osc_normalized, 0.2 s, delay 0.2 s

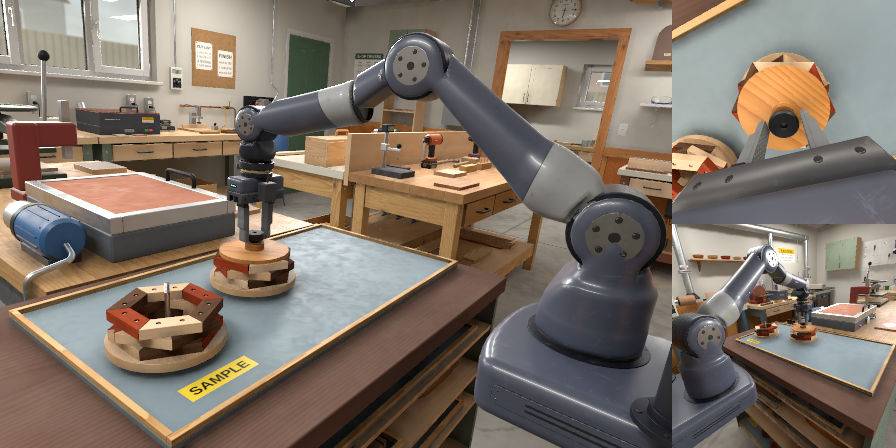R 673 114 1003, 0 0 -100, -3 -100 0, 47. Base. Camera -12 725 1286, 59 -76 -27, -78 -63 7

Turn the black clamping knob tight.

[0.000, 0.000, 0.000, -0.002, 0.003, -0.053, 1.00, 0.000, 0.000, 0.000]
